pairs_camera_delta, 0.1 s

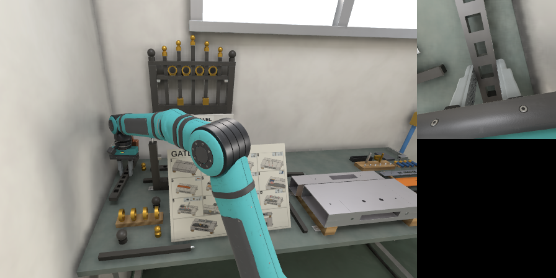R -368 152 955, -2 96 28, -100 -1 -4, 30. Base. Camera 615, 3 -90 -44

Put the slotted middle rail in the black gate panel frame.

position x=+3 y=-12 z=-7 rotation rx=+0.3 ry=+2.2 rz=+1.2 grip=-28 | base forward=+0 left=+0 turn_left=+0.0
